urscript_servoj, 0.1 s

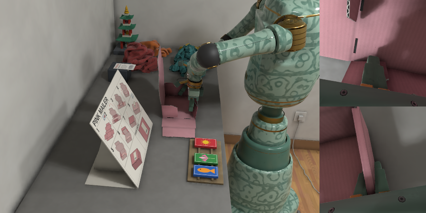R joints 37 25 -68 102 39 -93 93, 457 -86 823, 51 4 -86, 6 -100 -1, 9. L joints 86 22 -121 102 88 -70 112, 396 100 837, 6 1 -100, 6 -100 -1, 0. Torso joints 380. Base. Camera 395 1504 1659, 9 -86 -50, -99 -12 2
servoj([0.6483, 0.4356, -1.1908, 1.7823, 0.6849, -1.6179, 1.6190]) # right
rq_move(235) # right
servoj([1.5079, 0.3924, -2.1117, 1.7883, 1.5351, -1.2210, 1.9473]) # left
rq_move(255) # left
set_torso([0.380])
set_base([0.000, 0.000, 0.0000])

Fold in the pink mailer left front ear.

servoj([0.6408, 0.4373, -1.1980, 1.7773, 0.6508, -1.5967, 1.6278]) # right
rq_move(246) # right
servoj([1.5069, 0.3896, -2.1130, 1.7974, 1.5305, -1.2235, 1.9618]) # left
rq_move(254) # left
set_base([0.000, 0.000, 0.0001])
